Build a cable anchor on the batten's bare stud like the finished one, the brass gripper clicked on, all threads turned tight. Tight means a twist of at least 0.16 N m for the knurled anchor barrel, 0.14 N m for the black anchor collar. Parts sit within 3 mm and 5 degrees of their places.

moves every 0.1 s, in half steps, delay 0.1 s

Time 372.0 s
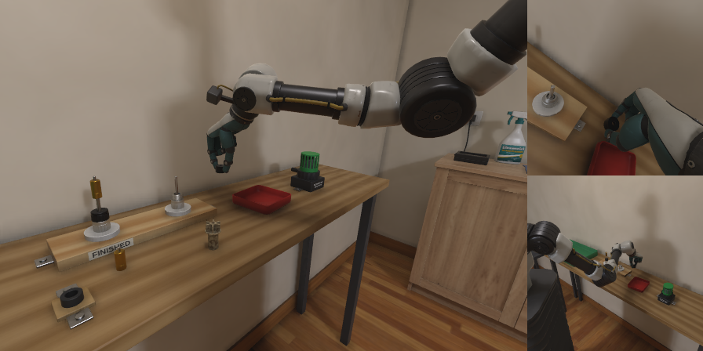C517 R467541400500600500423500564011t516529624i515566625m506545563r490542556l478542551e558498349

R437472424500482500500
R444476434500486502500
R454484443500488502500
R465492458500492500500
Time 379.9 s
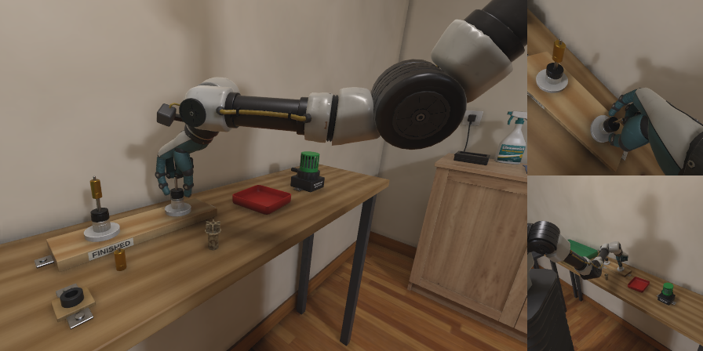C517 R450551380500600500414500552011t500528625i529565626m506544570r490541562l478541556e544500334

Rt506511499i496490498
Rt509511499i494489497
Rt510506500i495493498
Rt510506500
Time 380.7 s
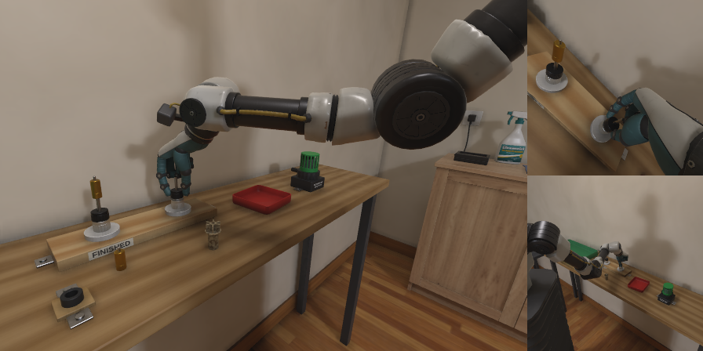C517 R450551380500600500414500552006t505532625i525562625m506544570r490541562l478541556e544500334

Rt511509497i493492497
Rt510511497
Rt509511497i497490497
Rt504499500i498502500
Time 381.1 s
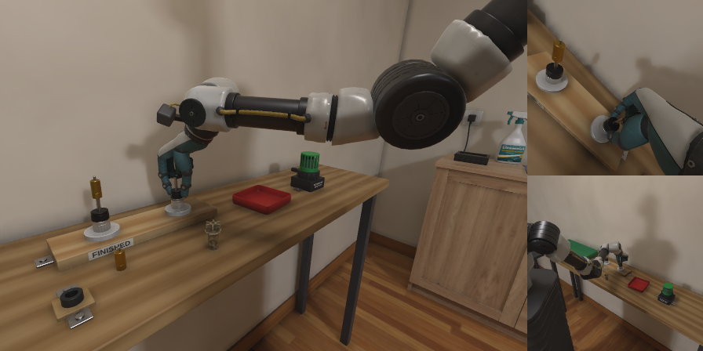C517 R450551380500600500414500552010t512529625i517565625m506544570r490541562l478541556e544500334

Rt502496500i499505500
Rt500495500i500505500
Rt495497500i504503500
Rt489501500i510499500
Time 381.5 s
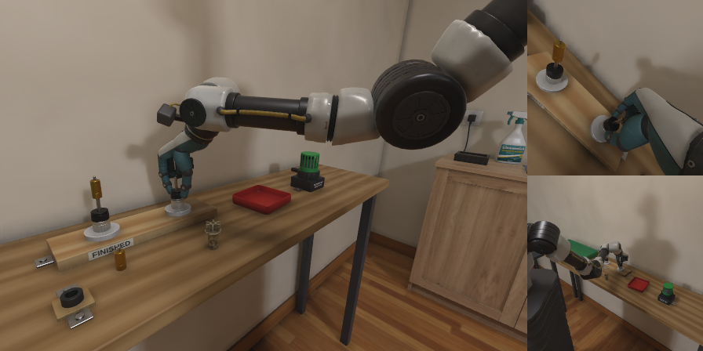C517 R450551380500600500414500552017t514525625i515570625m506544570r490541562l478541556e544500334

Rt485506500i514494500
Rt487508500i513492500
Rt495509499i506492499
Rt503511499i498490498
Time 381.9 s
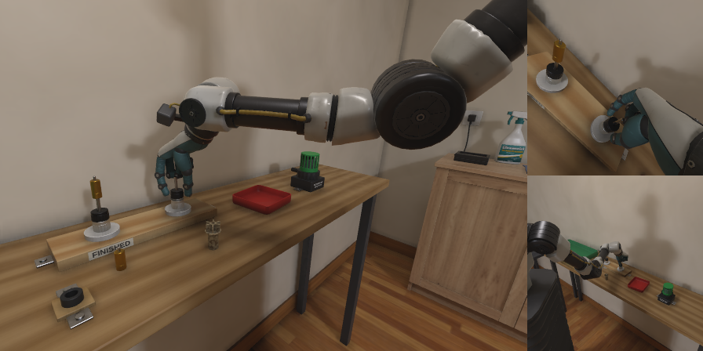C517 R450551380500600500414500552009t498530625i531564626m506544570r490541562l478541556e544500334

Rt509512498i494489497
Rt510507500i494492498
Rt510506500
Rt510506500i495493498
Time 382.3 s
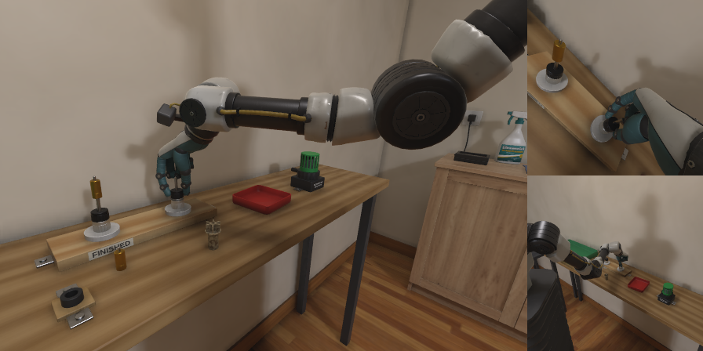C517 R450551380500600500414500552003t501535625i528560625m506544570r490541562l478541556e544500334

Rt511506498i495493497
Rt511507498i494493497
Rt511508497i493493497
Rt511509497i493492497
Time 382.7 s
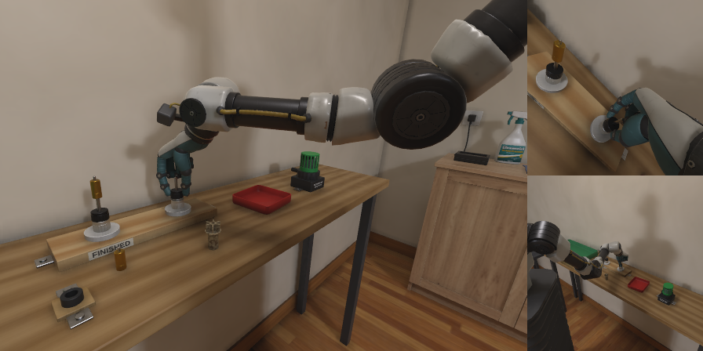C517 R450551381500600500414500552007t505531625i524562625m506544570r490541562l478541556e544500334

R502496496t511510497i494491497
Rt510511497
Rt504500500i497501500
Rt502497500i498503500
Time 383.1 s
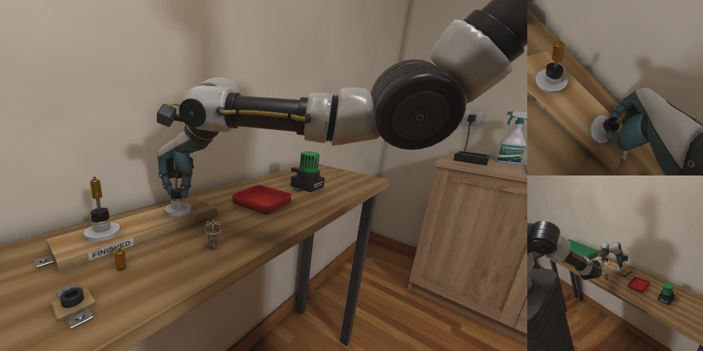C517 R450551380500600500414500552011t513529625i516565626m506544570r490541562l478541556e544500334

Rt501495500i499505500
Rt498496500i502504500
Rt492499500i508501500
Rt486504500i513496500
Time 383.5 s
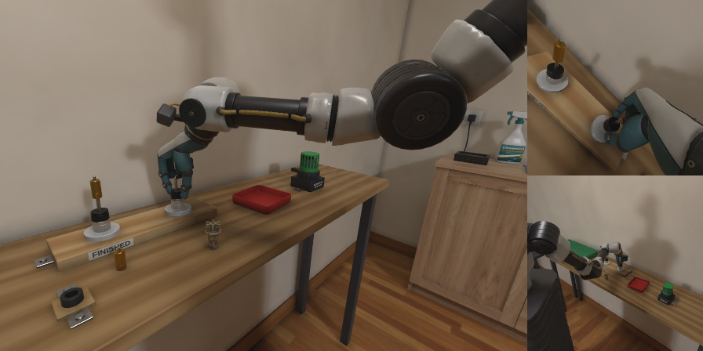C517 R450551380500600500414500552018t513524625i516570626m506544570r490541562l478541556e544500334

Rt485508500i514493500
Rt491509499i509492499
Rt500510499i501491499
Rt508511499i495489498
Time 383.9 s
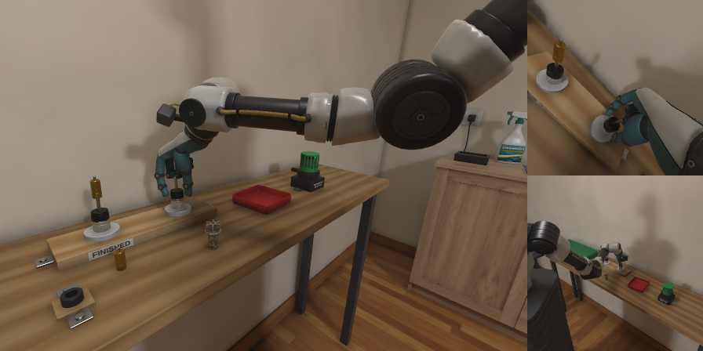C517 R450551380500600500414500552006t498532624i531562625m506544570r490541562l478541556e544500334

Rt510511499i494489497
Rt510507500i495493498
Rt510506500
Rt510506499i494494497
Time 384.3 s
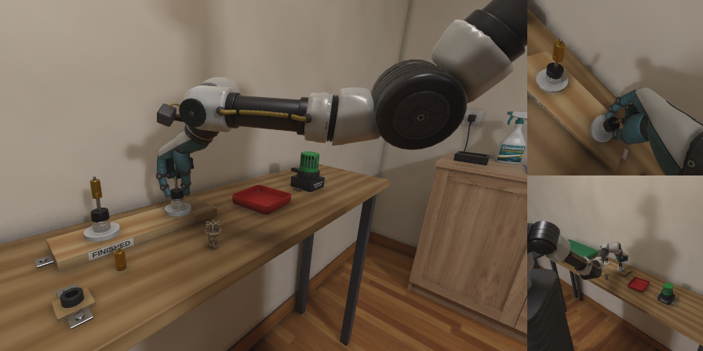C517 R450551380500600500414500552002t501534625i528559625m506544570r490541562l478541556e544500334

Rt511507498i494494497
Rt512508498i494493497
Rt512509497i494492497
R502496498t511510497i494492497
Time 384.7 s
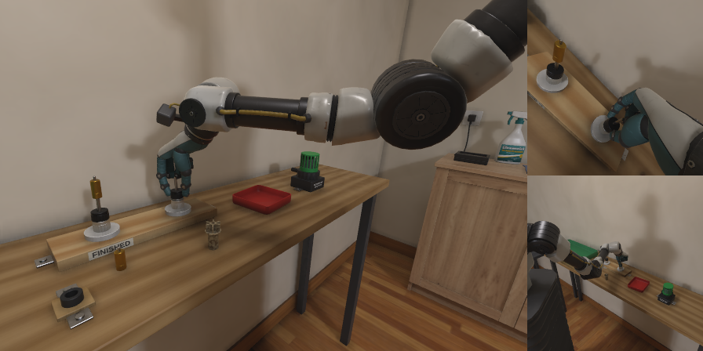C517 R450551380500600500414500552008t507531625i523563626m506544570r490541562l478541556e544500334

Rt510511497i495491497
Rt508512496i497490497
Rt502498499i497502500
Rt501495499i499505500
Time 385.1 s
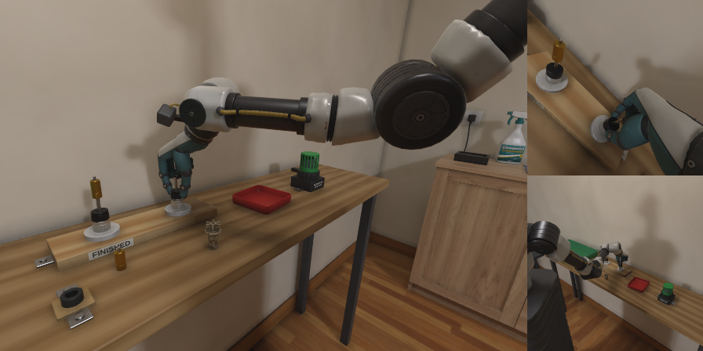C517 R450551380500600500414500552011t515529625i516565626m506544570r490541562l478541556e544500334

Rt499495500i501505500
Rt494498500i505503500
Rt488502500i511498500
Rt485507500i514494500
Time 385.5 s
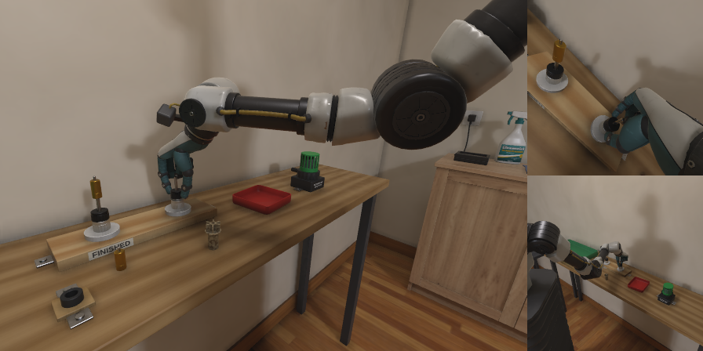C517 R450551380500600500414500552018t511524624i518570626m506544570r490541562l478541556e544500334

Rt488509500i511492500
Rt496509500i504492499
Rt505511499i497490498
Rt509512499i494488497
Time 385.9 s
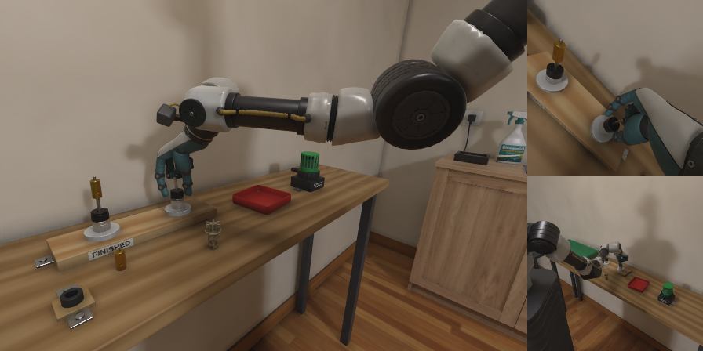C517 R450551380500600500414500552004t498534625i530561625m506544570r490541562l478541556e544500334

Rt510507500i495492498
Rt510506500
Rt510506499i495494497
Rt511507498i494494497
